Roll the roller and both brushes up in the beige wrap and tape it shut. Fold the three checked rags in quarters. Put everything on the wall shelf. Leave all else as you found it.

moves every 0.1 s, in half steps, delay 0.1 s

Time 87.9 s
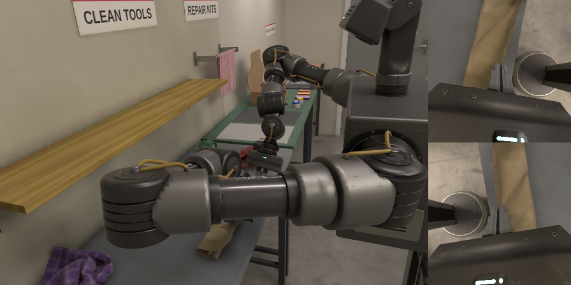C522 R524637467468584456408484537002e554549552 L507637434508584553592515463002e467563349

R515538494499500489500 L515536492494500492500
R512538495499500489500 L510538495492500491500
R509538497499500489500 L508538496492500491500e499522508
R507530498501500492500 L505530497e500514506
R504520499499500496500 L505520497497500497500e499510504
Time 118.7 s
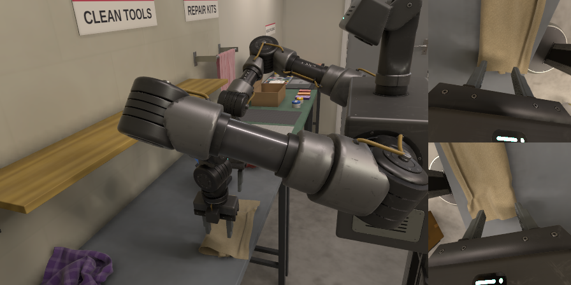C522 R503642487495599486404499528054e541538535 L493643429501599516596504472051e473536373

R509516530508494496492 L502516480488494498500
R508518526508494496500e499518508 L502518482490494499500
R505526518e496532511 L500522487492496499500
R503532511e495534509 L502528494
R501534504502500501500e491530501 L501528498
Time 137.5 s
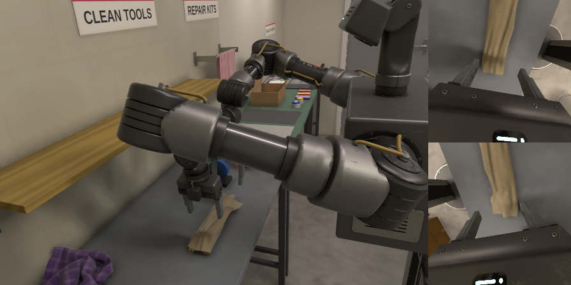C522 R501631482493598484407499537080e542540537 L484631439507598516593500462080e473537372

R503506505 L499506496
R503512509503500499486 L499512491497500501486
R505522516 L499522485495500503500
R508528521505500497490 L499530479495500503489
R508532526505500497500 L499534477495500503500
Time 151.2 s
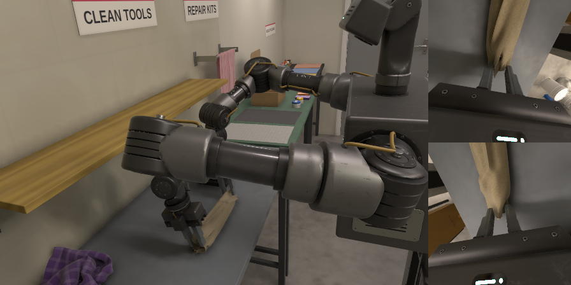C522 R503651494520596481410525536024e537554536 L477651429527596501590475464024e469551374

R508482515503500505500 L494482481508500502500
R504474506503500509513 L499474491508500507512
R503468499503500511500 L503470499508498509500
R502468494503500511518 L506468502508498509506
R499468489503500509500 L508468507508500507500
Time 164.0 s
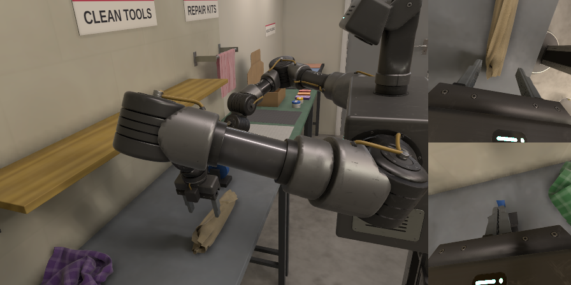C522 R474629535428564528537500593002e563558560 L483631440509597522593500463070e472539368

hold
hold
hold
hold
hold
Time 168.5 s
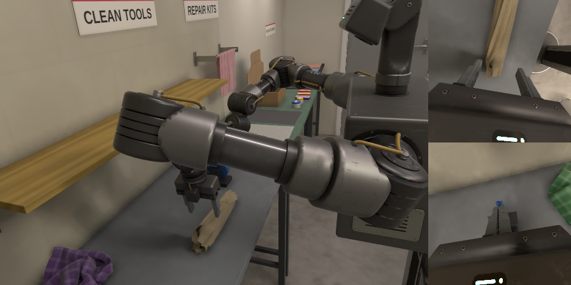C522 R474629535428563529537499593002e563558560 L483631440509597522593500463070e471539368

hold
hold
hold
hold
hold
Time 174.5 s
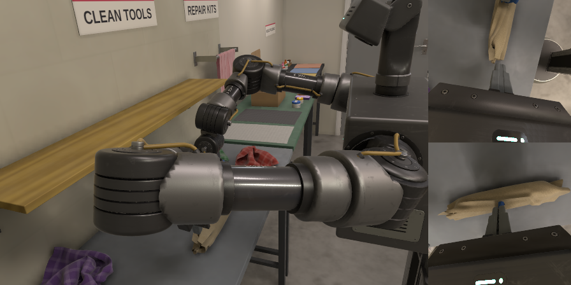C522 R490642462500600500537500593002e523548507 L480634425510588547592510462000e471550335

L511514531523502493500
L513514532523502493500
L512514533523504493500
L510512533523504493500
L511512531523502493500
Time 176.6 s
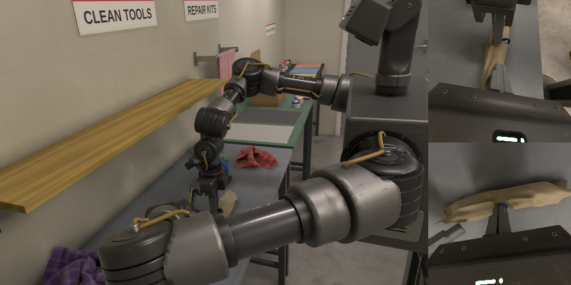C522 R489645461500600500538500593002e522550506 L485641441522561576592514463000e471574330

hold
hold
hold
hold
R500498500501500498521
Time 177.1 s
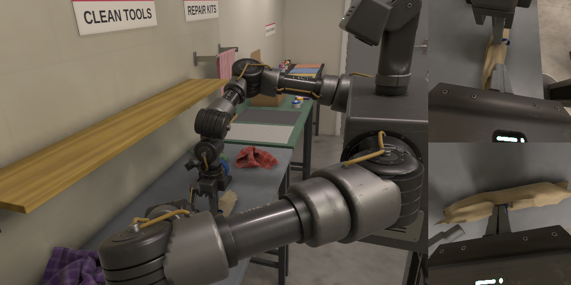C522 R489645461500600500537500593002e522551506 L485641441522561576592514463000e471574330

hold
R500498500
R500498500
hold
hold
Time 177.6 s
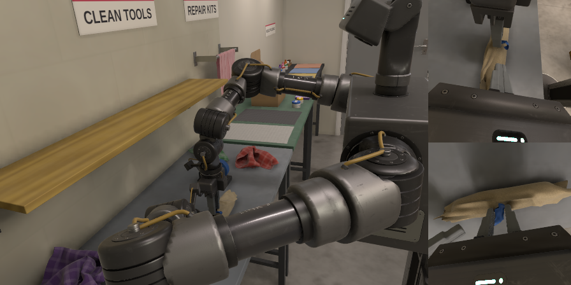C522 R489645461500600501537499593023e522550506 L485641441522561576592514463000e471574330

hold
hold
R500496500500500500503
R500492500499500502510
R502486501
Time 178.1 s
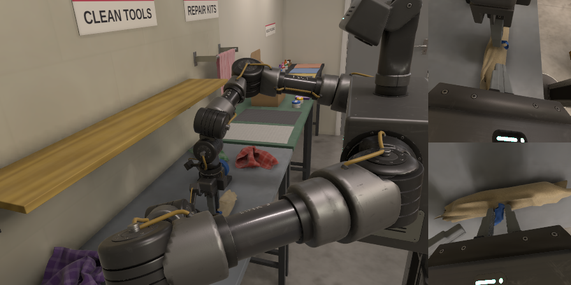C522 R489644461500600500537500593023e523550506 L485641441522561576592514463000e471574330

R502482501497498501512
R505482504497498503500
R508484509494500506500
R509486511493500508500
R509488511493500508500
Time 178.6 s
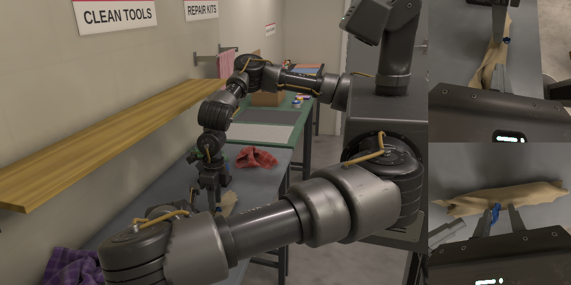C522 R491640463496600496537505593035e525547512 L485641441522561576592514463000e471574330

R511488510493500508500
R511488510492498510500
R510490509492498510500
R511490512491500508500
R513490513491500508500
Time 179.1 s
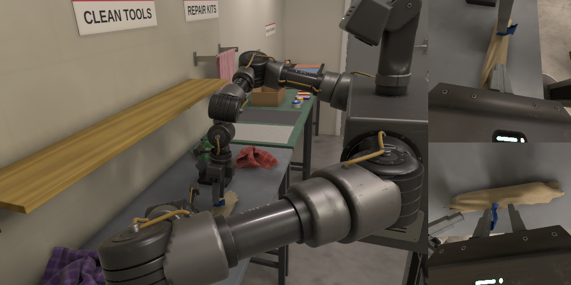C522 R493637466487599489535515592035e530546523 L485641441522561576592514463000e471574330

R511488510492500510500
R511488510492498510500
R511488510493498508500
R508492509494500506500
R504494506
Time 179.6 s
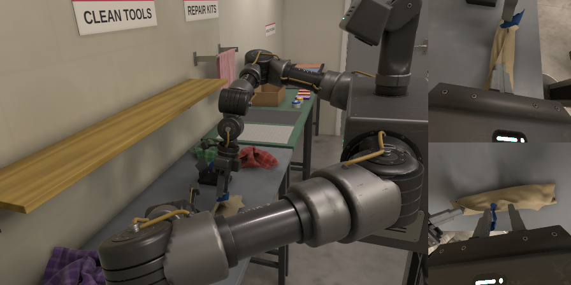C522 R496634469479596483533524591035e536547532 L485641441522561576592514463000e471574330

R503498503499500502500
hold
hold
hold
R500500500
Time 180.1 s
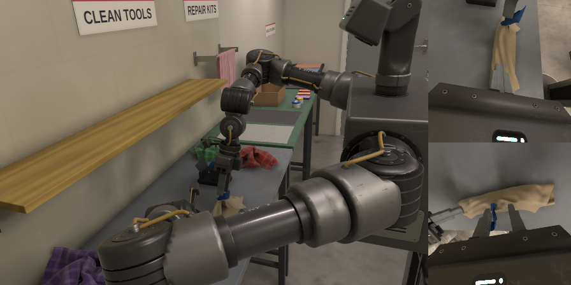C522 R496634469478596482533524591035e537547533 L485641441522561576592514463000e471574330

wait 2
L502496501
L503494503503500499500
L504488506505500497500
L508482509505500497500e499494502
L510478509507502498500e499494502
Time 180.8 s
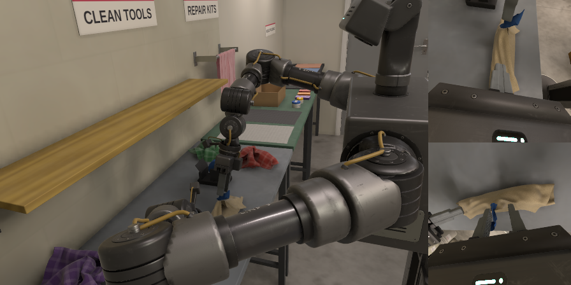C522 R496634469478596482533524591035e536547533 L486639442522559578592514463000e471573330

L510476509507502498500e500496500
L508478509508500496500
L507476511508500496500
L508480509
L506486506504500499500
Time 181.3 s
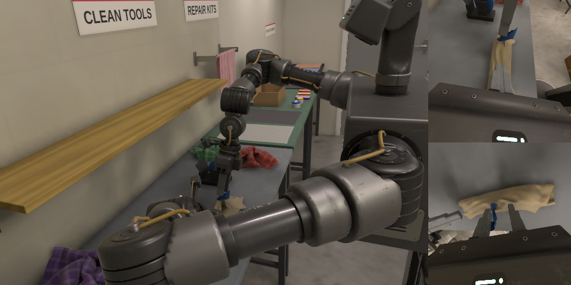C522 R496634469478596482533524591035e536547533 L488633444525553581592514463000e472573329

L503494503
L500498500
hold
hold
hold
R499498496498500499500
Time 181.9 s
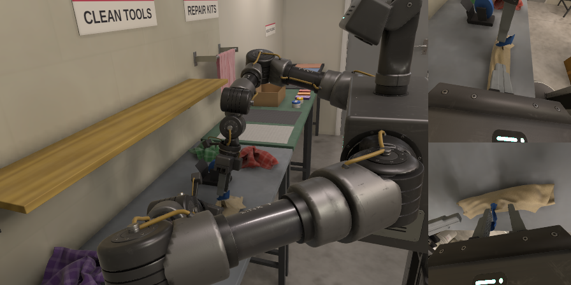C522 R496634469478596482533524591035e536547533 L488632445525552582592514463000e472573329

R499494491496500499500
R496490486495500496500
R494486481493500496500e498492493
R495486477491498495500e498492493
R495486477491498495500
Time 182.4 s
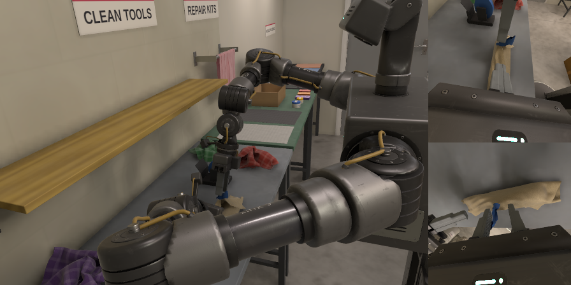C522 R495631465482596477533528590034e536546532 L488632445525552582592514463000e472573329

R493484477491500495500
R495484477491500495500
R494486479491500495500
R494486479493500496500
R495490484495500496500
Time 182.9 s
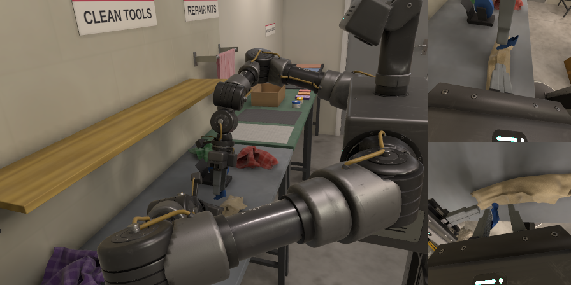C522 R494627459486594470535533588035e535545530 L488632445525552582592514463000e472573329

R497494491497500497500
R499496496
hold
R500500500
hold
hold
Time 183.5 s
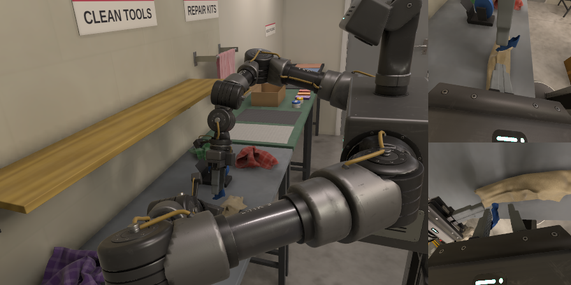C522 R493626457488594468535534587035e534545529 L488632445525552582592514463000e472573329

R500500500498504499500
R500500500497510497500
R500500500497516495500
R500500500498522493500
R500500500496524492500
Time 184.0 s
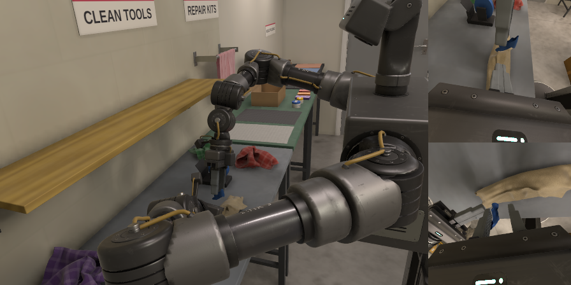C522 R493626457487594468546534582035e534546530 L488632445525552582592514463000e472573329

R500500500496524492500
R502500501496524492500
R502500501497524491500
R500500500497524491500
R501500498496524492500
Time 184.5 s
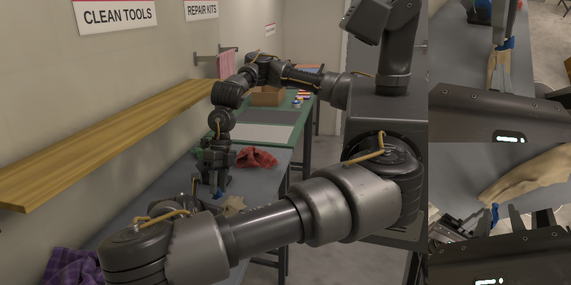C522 R493626457487594468566532568035e534548530 L488632445525552582592514463000e472573329

R501500498496526492500
R500500500497526491500
R499500502497524491500
R500500500496524492500
R500498500496524492500e500500500
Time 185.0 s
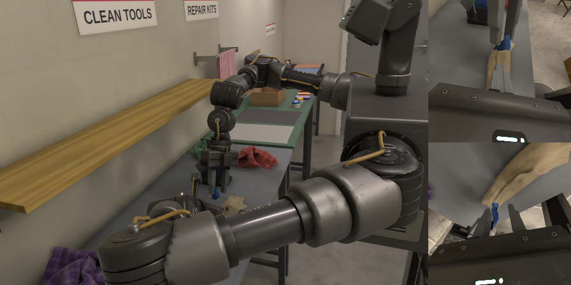C522 R493626457487594468582528549035e534550531 L488632445525552582592514463000e472573329

R500498500496524492500
R500500500496524492500
R502502501496524492500
R500500500498518493500
R500500500499510496500
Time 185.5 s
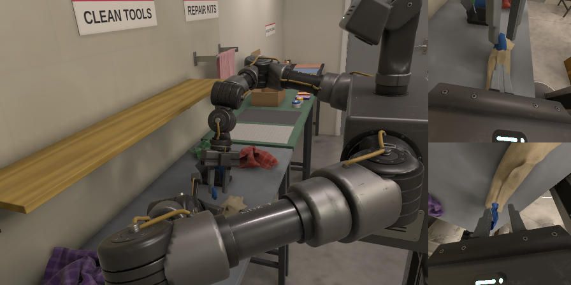C522 R493626457487594467593523530035e534551531 L488632445525552582592514463000e472573329

R501500498501506498500
hold
R500500500500500500500
hold
hold
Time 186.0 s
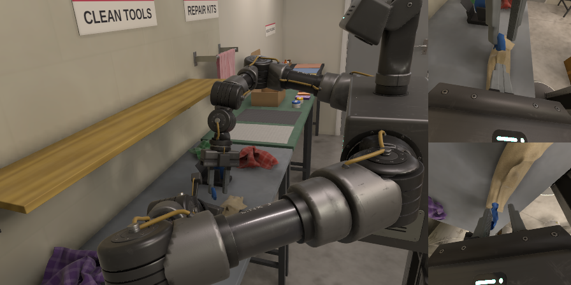C522 R493626457487594468594522527035e534551531 L488632445525552582592514463000e472573329

R501500503501496504500
R501500504502490507500 L500498500500500500510
R502498507503484511500 L500498500499500497506
R502498507503480518500 L500498500499500497507
R501500509504478520500
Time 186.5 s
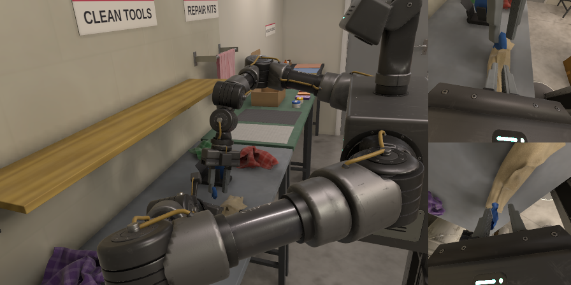C522 R493626458482593468588530538035e536551533 L488632445525552581592513463002e472573329

R501500509505478518500 L502496501501502498506
R501500509505478518500
R499500508502478520500e517498520 L500496500501500498503
R499500508502476520500
R501498509504476520500 L499496502498500499500
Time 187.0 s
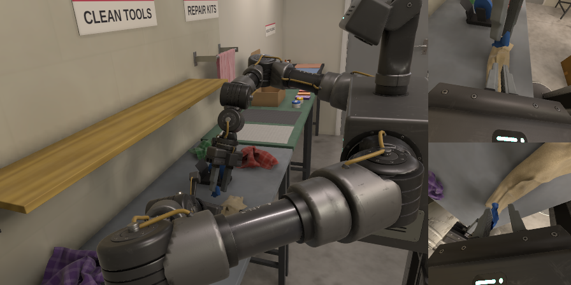C522 R493626461472590466571543556035e539551538 L488631445526552582592512463008e472573329

R503498509505478518500 L500496500499500497500
R501498509505478518500 L500496500499500497504
R499500508504478520500
R500500506502478520500 L500498500501500498500
R501498509503478518500 L500498500
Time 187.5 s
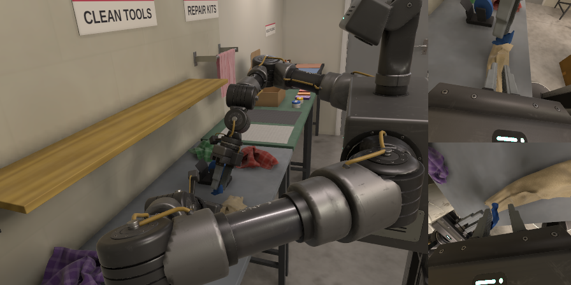C522 R493626463464585462549552571035e544554544 L488630445527552581592510463012e472572329

R501498509504476520500 L499496502501500498504
R501498509504476520500
R502498507505478518500 L500496500
R502498507505478518500 L500496500499500497500
R502500507502478520500 L500496500499500497503
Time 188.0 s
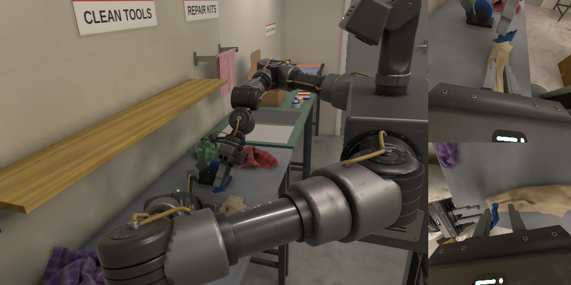C522 R493626465458580457522555581035e549557550 L488629445528552581592508463016e472572329

R502500507502478520500 L501498503
R502498507504476520500 L503498505
R502498507504476520500 L503496505499500497500
R500500506503478518500 L503496505499500497504
R500500506503478518500 L501496509
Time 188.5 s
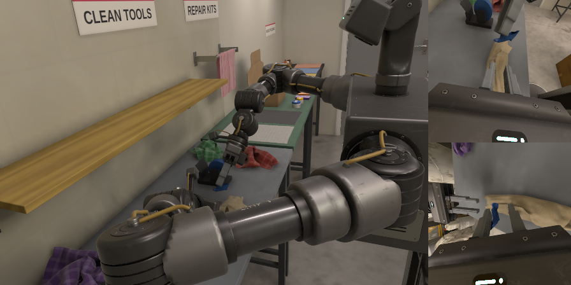C522 R494626467454573450494554584035e556563555 L489629446529552581593506463023e471571330

R500500506504478520500e520516515 L503496509501500498500
R498500506504478520500 L503496511
R499500504504478520500 L505496512501500498500
R499500504503476518500 L504494514
R501500504503476518500 L504494514499500497504
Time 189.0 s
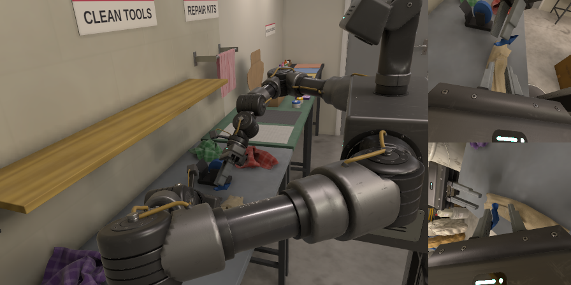C522 R493626469453567442467547582035e561568559 L489627449530551581593505463023e470571333

R501500504502478520500 L504494514
R500500506504478520500 L506496515501500498505
R499500504504478520500 L506496515
R499500502505478518500 L505494512
R501500504505478518500 L505494512499500497500
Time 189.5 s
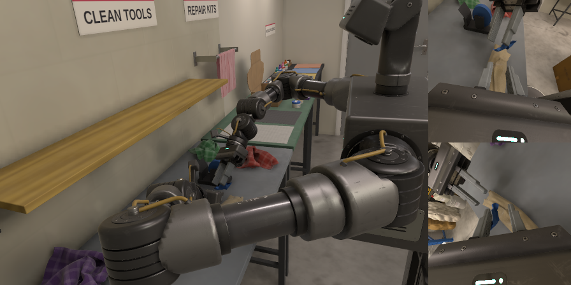C522 R493626470455560435442536573035e565572562 L490626453530551581593504463028e469571337

R500500506502476520500 L506494515499500497503
R501500504502476520500e511504506 L506496515
R501500504505478518500 L504496514501500498500
R501502504505478518500 L504494514e497490516
R499500504502478520500 L505494512499500497503e497488516
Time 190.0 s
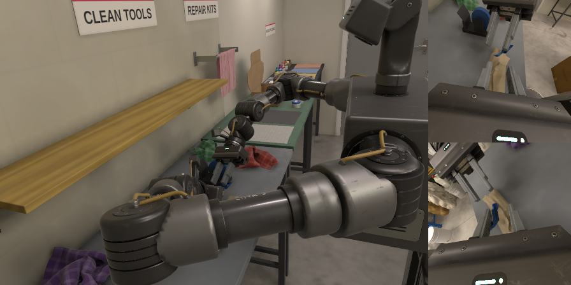C522 R493626471459555427422522559035e567573563 L492625457532550581593502463031e468570341

R501502504502478520500 L504496514
R503502505505476518500 L505496516
R500500506505478518500 L506494515501500498500
R501500504505478518500 L505494512
R501500503503482516500 L503496509
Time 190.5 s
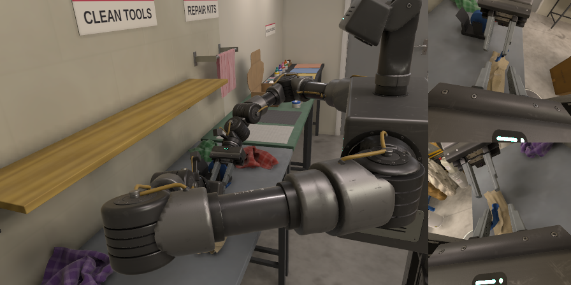C522 R493626472466551421409505542035e568574563 L493623461532550580593500463034e468570345

R501500503501488509500 L502496507500500500503
R501502503501496504500
R500500500 L502500501
R501498498500500500500
hold
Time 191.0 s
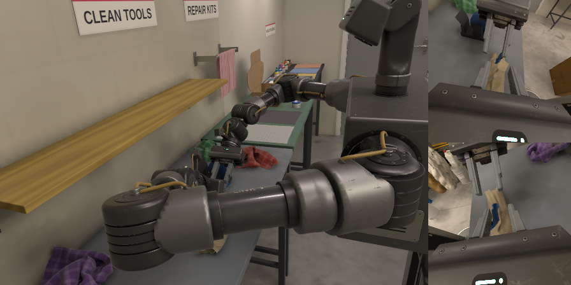C522 R494626473468550419407500537035e568574563 L493623462532550580593500463037e468570346

R500500500
hold
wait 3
Re498494499 Le500498500
Re498492499 Le501498503
R500500500e497492497 L500502500e499494502
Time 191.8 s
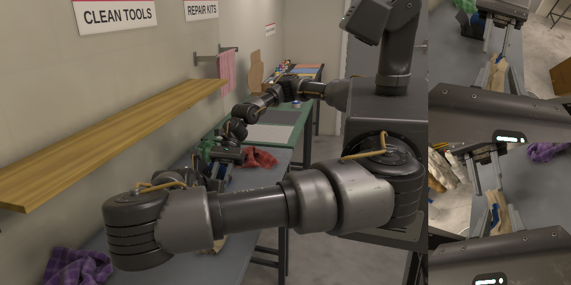C522 R494626473468550419407500537035e567573563 L493623462532550580593500463037e468569346

Re497492497 Le501492504
R500502500e497490497 Le501492504
Re497488497 Le501492504
Re495486496 Le501490504
Re497486495 Le501490504
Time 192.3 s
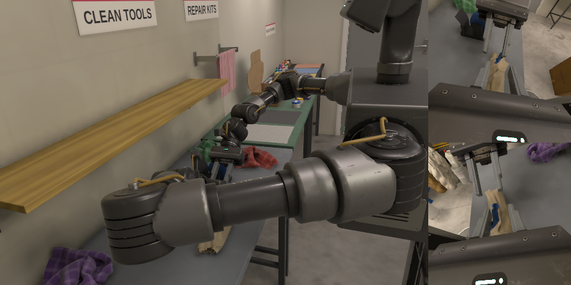C522 R494626473468550419407500537035e567570562 L493623462532550580593500462037e468567347

Re496484494 Le503488505
Re496482494 Le502484507
Re496486494 Le503488505
Re497486495 Le503488505
Re496484492 Le503488505
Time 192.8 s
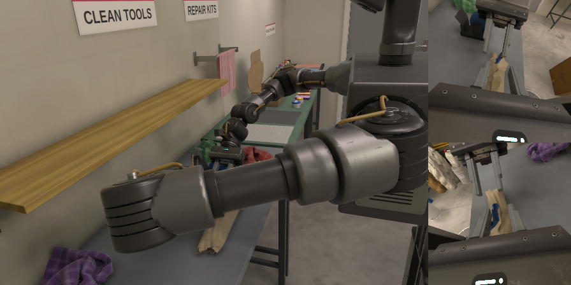C522 R493626473468550419407500537035e566566560 L493623462533550580593500462037e468563348

Re496484492 Le504486506
Re496482492 Le504486506
Re496484492 Le504486506
Re496484492 L500500500e504488506
Re496484492 L500498500e504486506
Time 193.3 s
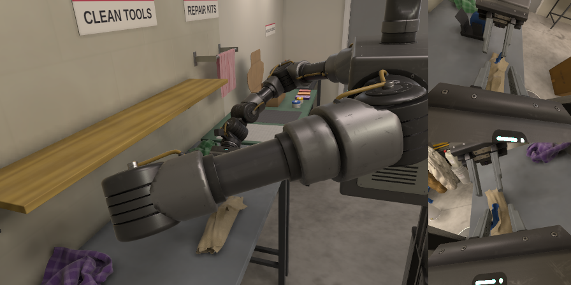C522 R494626473468550419407500537035e565561558 L493623462533550580593500462037e469560350

Re497484491 Le504486506
Re497486491 Le506486506
R500498500e498488493 Le504490506
Re497494495 L500498500
hold
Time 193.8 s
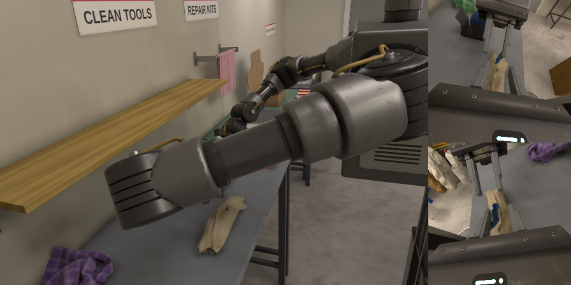C522 R493626473468550419407500537035e564558556 L493623462533550580593500462037e471556351

hold
hold
hold
hold
R501498498500504500500 L501500498499498496497
R501498496501508498497 L499500497496494492500
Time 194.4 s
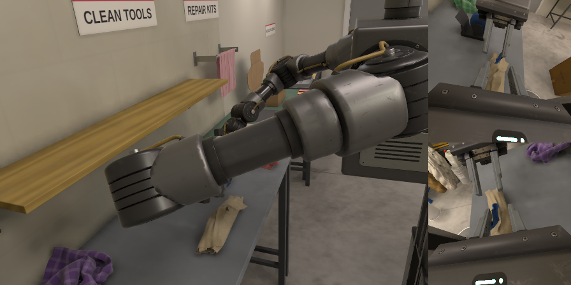C522 R493626473468550420407500537035e564558556 L493623462533550580593500463037e471556351

R502500494501516496500 L495502496494488487500
R502500492501522496500 L494502494491484482495
R503500490503524497500 L494504494490482480500
R501500490503524497500 L494502494491482482497
R502500492501524496500 L494502494491484482500
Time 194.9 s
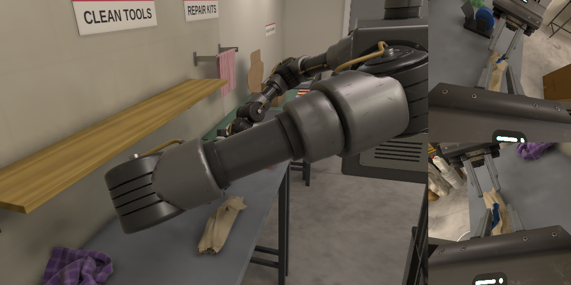C522 R494626471456552427415502553032e568561557 L492624461530551581596483476026e471558348

R502500492501524496496 L494504494492484480497
R502500492503524497500 L494504494490482480500
R502502492504524495500 L494504494490482480497
R502500492502524494500 L493502496492482480500
R502498492501522496496 L494504494491484482497
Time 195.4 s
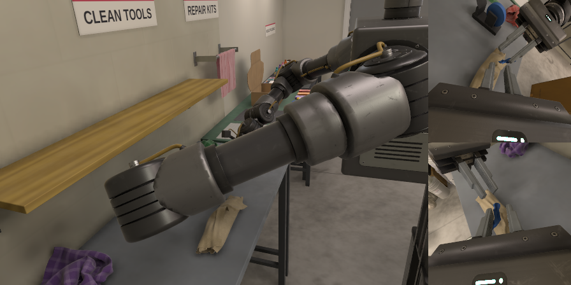C522 R494627469443556440429504571028e570564557 L490625459526553581593464493020e472559346

R503500490501522496500 L492504493489484482500
R502502492501524496500e493512489 L494502494490482480497
R504500493503524497500 L494504494492482480500
R505500491503524497497 L494504494491482482497
R505502491504524495500 L494504494489482482500
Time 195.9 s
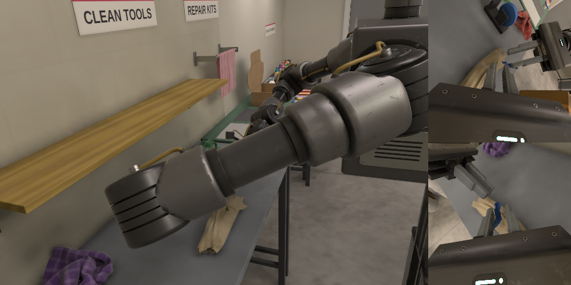C522 R495627467433559455447505585020e568568554 L488626457523556580585448512011e473560345

R502502494501524496500 L497502497492484480500
R502502492501524496500 L498504499492484480500
R502506492503524497497 L497504501490482480500
R502506492503524497500 L501504504490482480500
R502508492502524494500 L503504505491482482497
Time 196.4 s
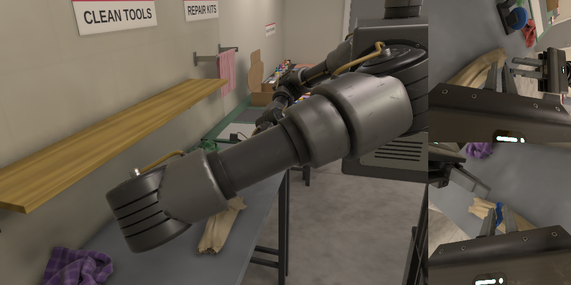C522 R496628465427563472467505594018e565574549 L487627457520559578570435530011e473561345

R502508492502524494500 L502504507491482482500
R502508494503524497496 L504504508490484480500
R502508492503524497500e478522470 L504504508490484480500e498498514
R502508492501524496500 L502504507491482482500
R502508492504524495500 L504504508491482482500
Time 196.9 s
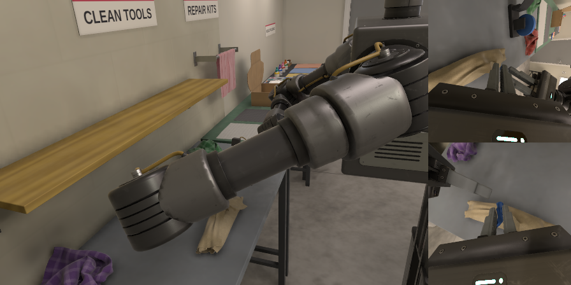C522 R497630463426566490490504599014e560580541 L488628459519562576551428546005e473562348

R504510493504524495497 L504504508492482480495
R504510493501524496500 L504504508490484480500
R504506493501524496500 L504504508490484480500
R504508493504524495500 L503502509492482480500
R504510493504522495500 L506506508491482482500
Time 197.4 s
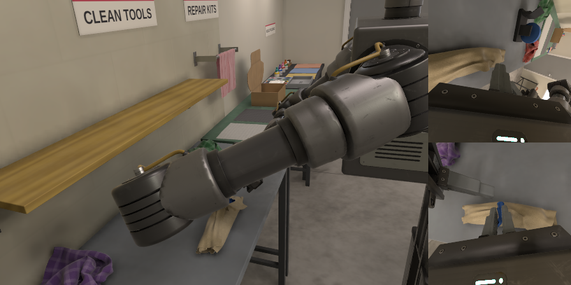C522 R498632461429570507512502599011e564595528 L489630461518565574529425559000e473563351

R502510494503518499500 L513512513492488487500
R501512496501512498503 L518520516495492490500
R500510500500506500503 L516520516
R502508501500502500503 L513514513
R500502500500500500496 L506506506
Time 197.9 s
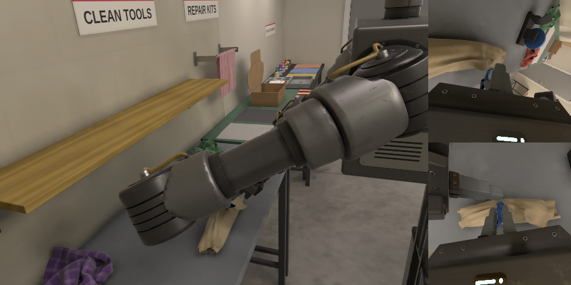C522 R498635460431571517524500597014e561596524 L492633465518567572516425565000e474567355

hold
hold
hold
hold
hold
R500500500 L502500501
